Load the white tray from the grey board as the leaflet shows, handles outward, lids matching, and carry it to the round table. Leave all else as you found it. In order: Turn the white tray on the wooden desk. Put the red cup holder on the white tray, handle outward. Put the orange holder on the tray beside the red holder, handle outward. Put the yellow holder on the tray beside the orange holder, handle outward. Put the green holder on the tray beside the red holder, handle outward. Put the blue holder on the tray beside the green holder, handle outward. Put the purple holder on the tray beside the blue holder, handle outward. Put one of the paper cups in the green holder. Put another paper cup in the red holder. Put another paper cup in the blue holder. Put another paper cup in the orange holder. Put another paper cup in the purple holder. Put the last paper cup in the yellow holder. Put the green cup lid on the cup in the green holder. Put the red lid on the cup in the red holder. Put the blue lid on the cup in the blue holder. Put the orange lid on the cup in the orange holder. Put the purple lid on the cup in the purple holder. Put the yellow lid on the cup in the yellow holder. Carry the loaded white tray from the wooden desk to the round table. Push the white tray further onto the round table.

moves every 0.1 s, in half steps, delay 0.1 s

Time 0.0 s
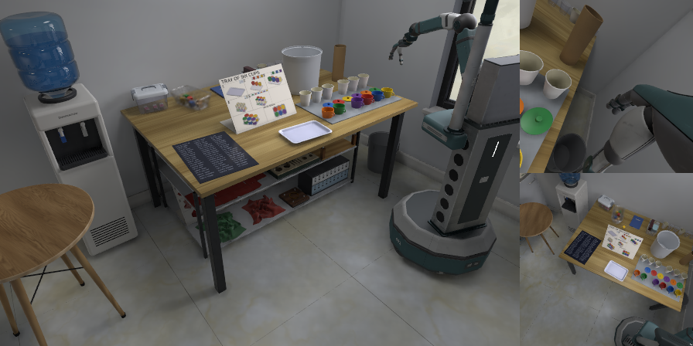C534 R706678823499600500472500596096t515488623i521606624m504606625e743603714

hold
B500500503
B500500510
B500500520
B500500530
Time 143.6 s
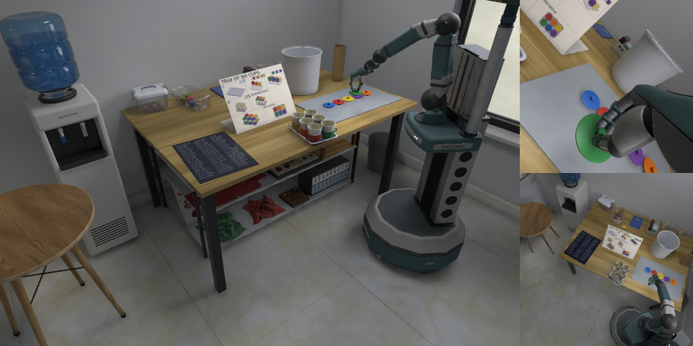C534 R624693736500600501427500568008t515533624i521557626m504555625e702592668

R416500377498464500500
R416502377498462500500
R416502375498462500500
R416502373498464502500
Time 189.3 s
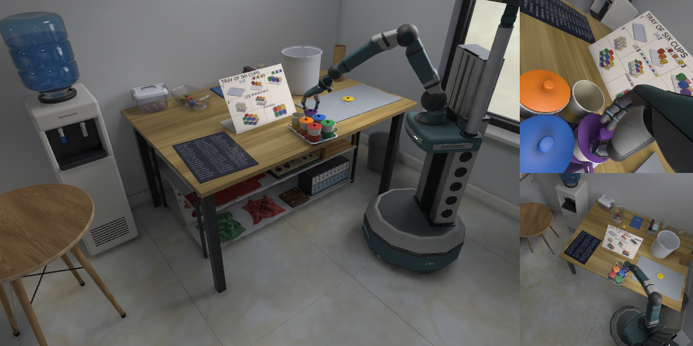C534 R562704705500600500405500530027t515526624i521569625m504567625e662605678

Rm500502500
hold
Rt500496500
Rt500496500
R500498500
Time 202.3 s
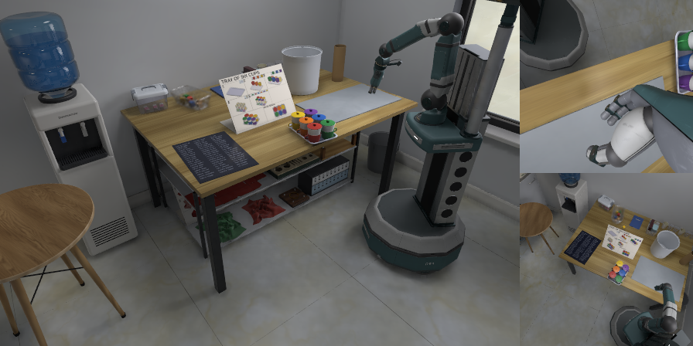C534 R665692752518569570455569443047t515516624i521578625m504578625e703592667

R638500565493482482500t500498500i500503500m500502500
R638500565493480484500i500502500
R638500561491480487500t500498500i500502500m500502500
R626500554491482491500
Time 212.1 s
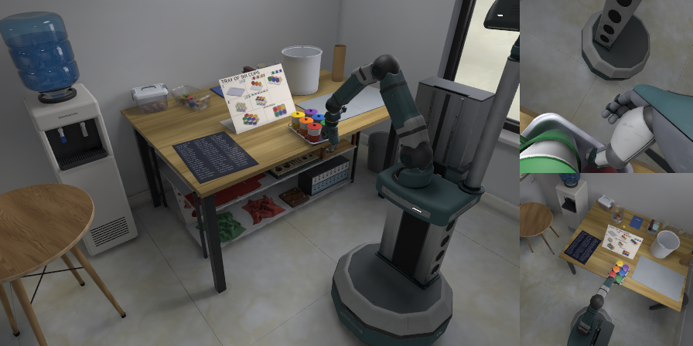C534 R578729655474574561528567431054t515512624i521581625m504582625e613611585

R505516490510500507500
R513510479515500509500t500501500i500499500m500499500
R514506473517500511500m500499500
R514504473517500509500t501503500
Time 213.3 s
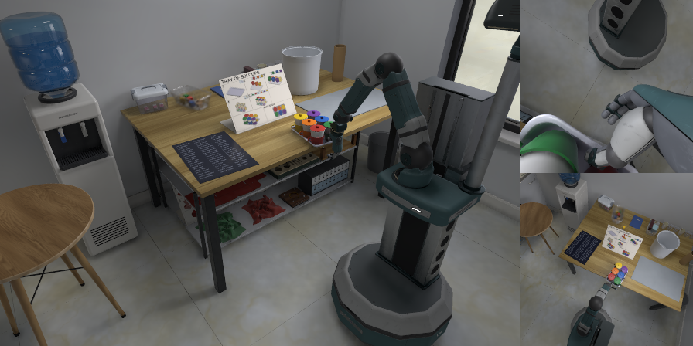C534 R581732649468562572521578442053t515512624i521581625m504580625e616607581

Rt501505500
hold
hold
R498498504508500505500t500503500
R497494508517500511500t500508500i500495500m500497500
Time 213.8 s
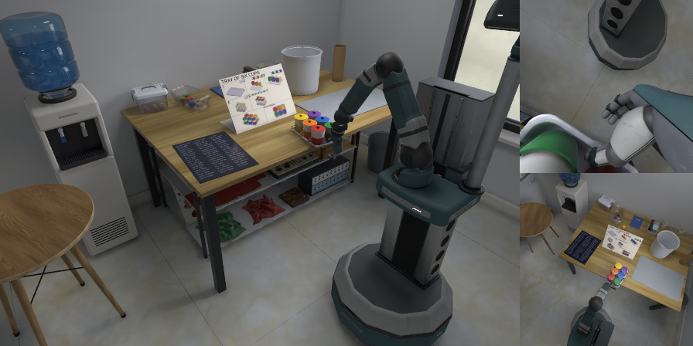C534 R581732648468562572521578442053t515513625i521581625m504580625e616607580

R497492512521500513500t501517498i499488499m500494499
R495492514523500513500t501521496i499485498m500491499
R495492514523500515500t502528492i499480496m500487498
R495492512523500513500t502520494i500487497m500491498
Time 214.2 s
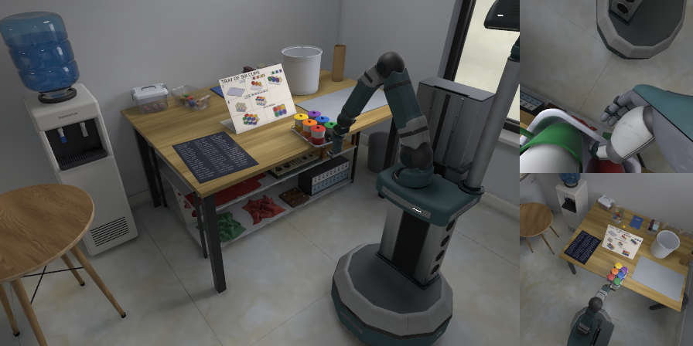C534 R580731651463548579514587453032t516526623i521570625m504575625e617606580

R497494512523500513500t501514496i500490498m500491499
R495496512521500513500t499486505i501509504m500503502
R495502510517500511500t498482506i501510504m500502503
R497508508512500507500t498481505i501511503m500503502
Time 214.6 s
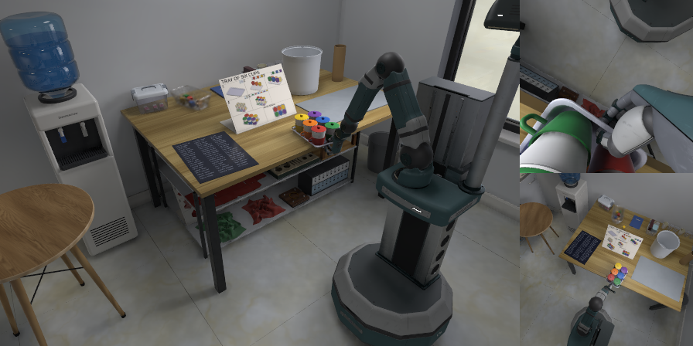C534 R579728654459531586505595469005t517542620i521559623m504565624e616607581

R498506504t499493501i500504500
Rt500499500i500501500
hold
Rt500507500i500495500m500494500
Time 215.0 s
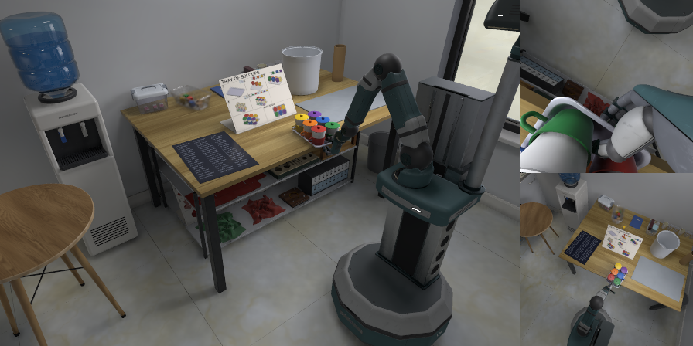C534 R578729656459525588502596474028t515525624i521568626m504568626e615608583

Rt500506500i500494500
Rt500506500i500494500m500494500
Rt500505500i500494500m500494500
Rt500505500i500494500m500494500
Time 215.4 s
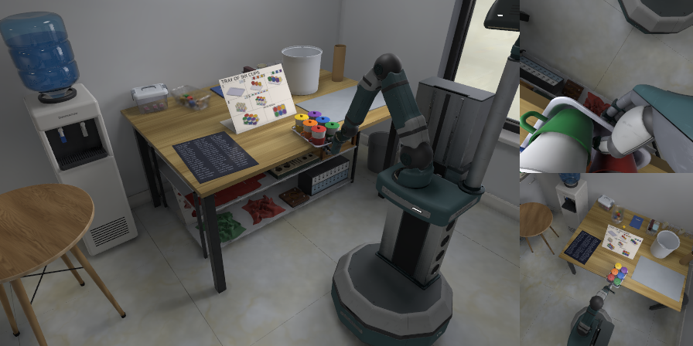C534 R578729656459525588502596474016t515531625i521563626m504562626e615608583

Rt500505500i500494500m500494500
Rt500505500i500494500m500494500
Rt500505500i500494500m500494500
Rt500505500i500494500m500498499
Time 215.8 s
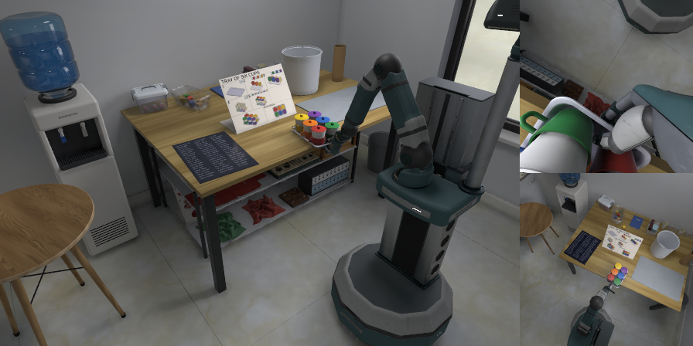C534 R578729656459525588502596474002t515538625i521555626m504555627e615608583

Rt500505500
Rt501507498i499494498m500495498
Rt502519492i498486494m500490496
Rt504530484i498478488m501486493
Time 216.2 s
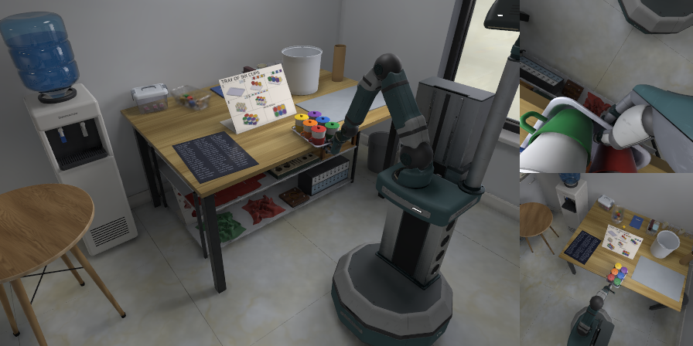C534 R578729656459525588502596474000t515540625i521553626m504554626e615608583

R500500500t505532482i498477487m501485492
Rt505532483i499477488
R500494500
R500484500
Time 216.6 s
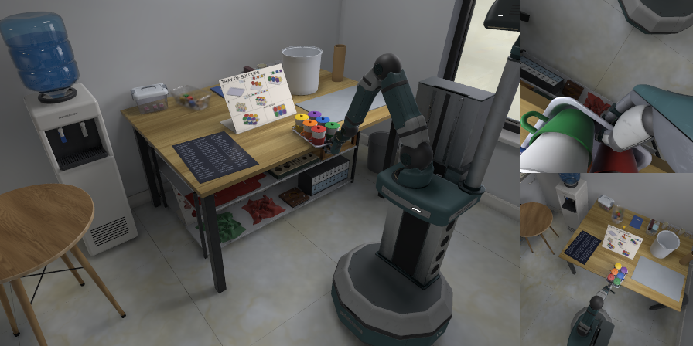C534 R578729656459525588502596474000t514541624i521552625m501553626e615608583

R500476500
R498468500502500502500
R498464500
R500462500
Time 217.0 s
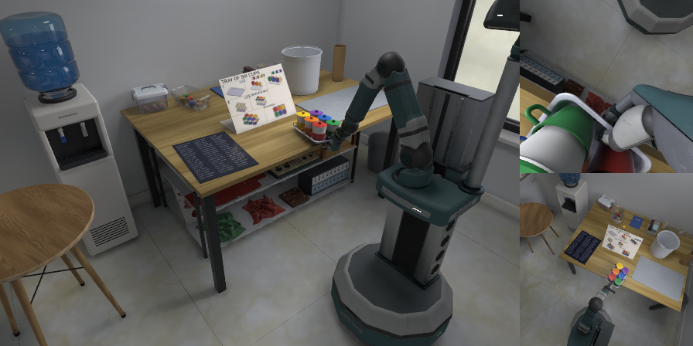C534 R578724656459525588502596474000t515542623i521553626m501553625e617606580

R500466500504500504500t504531484i498475487
R500470500
R500478500
R502490500
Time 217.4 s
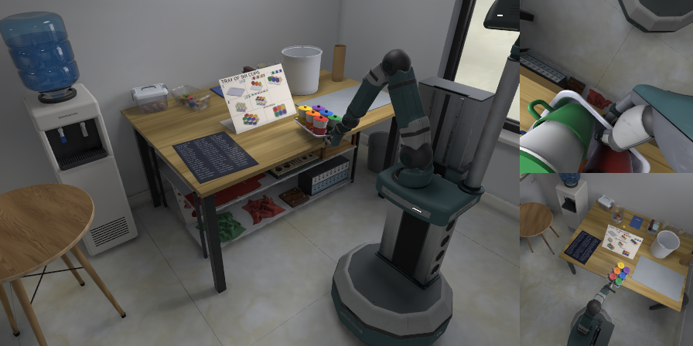C534 R578717656459524588501597475000t515542624i521553626m501552625e620603575

R502498500504500502500
hold
R502498500
R500496500
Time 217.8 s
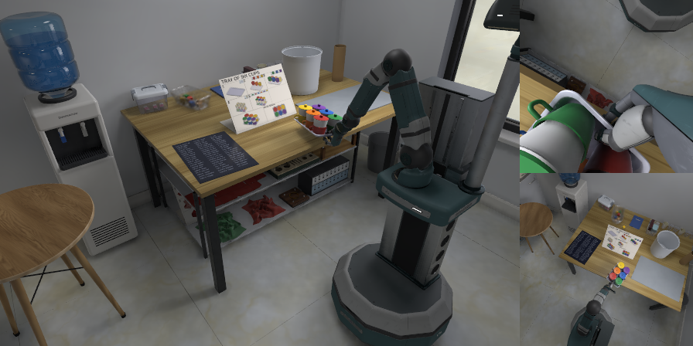C534 R578717656458523588501597475000t515542624i521553626m501552625e620602574

R496494498
R488492495502496500500
R479490489502494500500
R473490486502494502500t502531484m504486493
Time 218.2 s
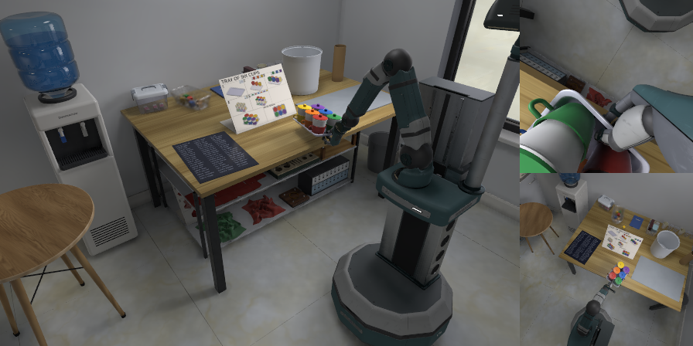C534 R575716654456523587502597475000t515542624i521553626m501552625e620602573

R465490480502492502500
R454492475502488500500
R448494469504486500500
R442498464504484502500
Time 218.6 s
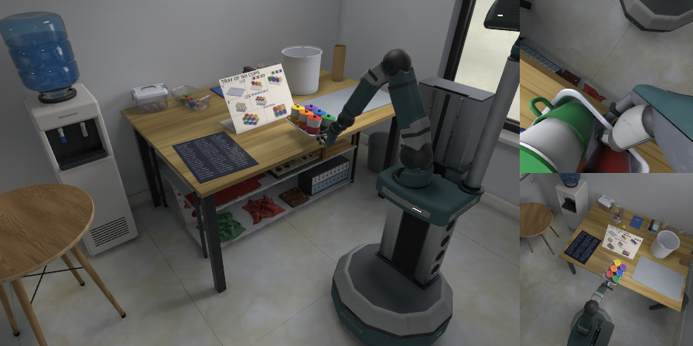C534 R567714650451523584503597475000t515541624i521553626m501552626e619601571

R435498456502482502500
R429498448502480500500
R426498441502478500500
R424498433502478502500
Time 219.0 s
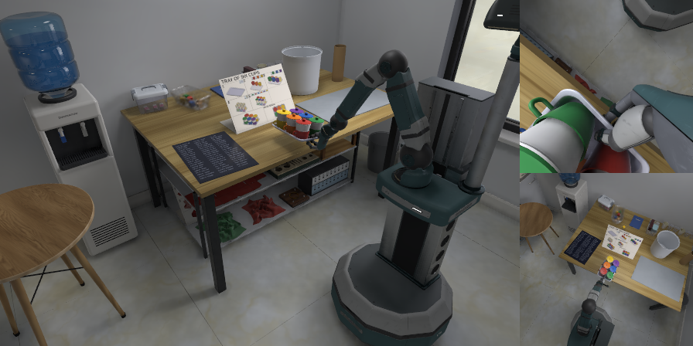C534 R551714638438523575508597476000t515541624i521553626m501552626e614601567

R421498427502476502500t501531484i497474486m504486492
R419498419502474502500
R420500411502474502500
R422498403502474502500
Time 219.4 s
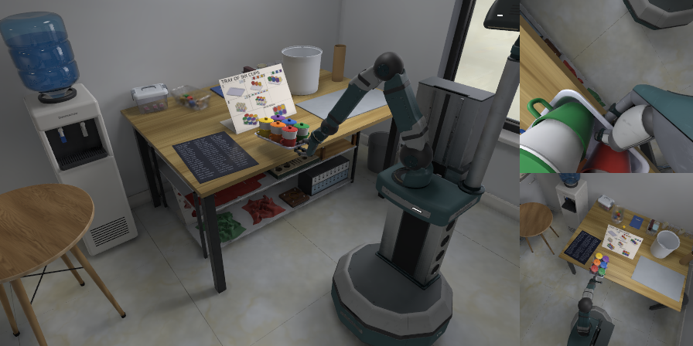C534 R534714621426523563511597478000t515541624i521553626m503552626e608602562

R423498395502472502500
R427498388502472502500
R431498384502470502500
R436498378502470502500
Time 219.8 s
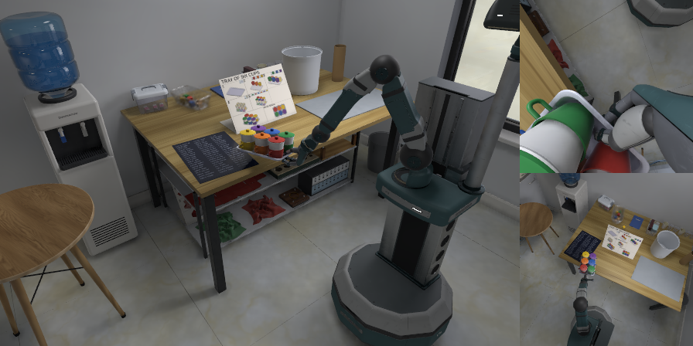C534 R518714598415523546516597481000t515541624i522553626m503552626e604602556

R444498373502470502500
R452498371502470502500
R458498370502472502500
R466498370502472502500
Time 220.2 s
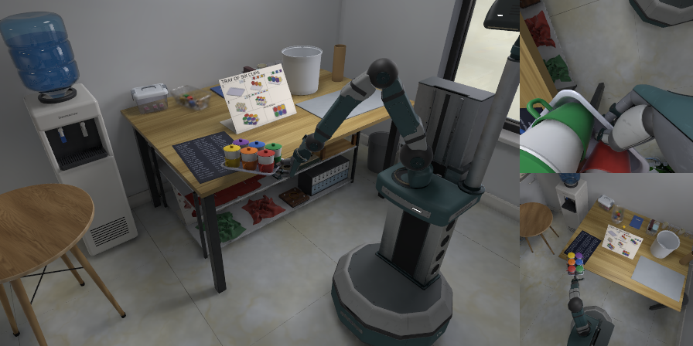C534 R508714575407523529519597484000t515541624i522553626m503552626e601603550

R472498372502472502500
R480498373502474502500
R486498377500474502500
R493498382502476502500
